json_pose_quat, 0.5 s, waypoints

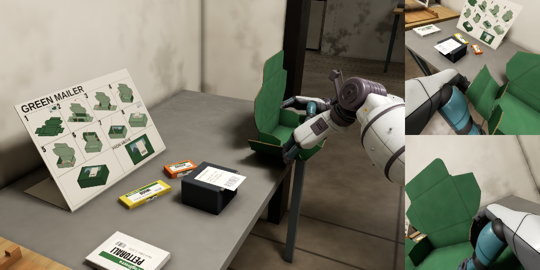R 822 -115 33, 24 87 -43, 95 -12 28, 99, tips 24 -2 153, 29 117 154, 5 118 154. L 685 206 99, 19 -65 -73, -64 -65 41, 104, tips 21 4 153, 30 -120 154, 6 -120 154. Base. Camera 482 1243 596, 42 -80 -42, -88 -47 0
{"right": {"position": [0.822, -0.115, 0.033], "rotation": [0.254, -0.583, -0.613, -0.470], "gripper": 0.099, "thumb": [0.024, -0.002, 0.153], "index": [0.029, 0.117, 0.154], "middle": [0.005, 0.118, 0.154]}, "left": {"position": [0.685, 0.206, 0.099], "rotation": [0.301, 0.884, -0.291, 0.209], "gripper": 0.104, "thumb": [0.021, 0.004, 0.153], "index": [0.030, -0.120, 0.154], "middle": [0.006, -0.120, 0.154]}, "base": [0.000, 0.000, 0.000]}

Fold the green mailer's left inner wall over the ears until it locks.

{"right": {"position": [0.823, -0.113, 0.019], "rotation": [0.232, -0.573, -0.628, -0.473], "gripper": 0.084, "thumb": [-0.007, 0.002, 0.148], "index": [0.031, 0.115, 0.156]}, "left": {"position": [0.683, 0.180, 0.090], "rotation": [0.094, 0.772, -0.520, 0.354], "index": [0.030, -0.119, 0.155]}}
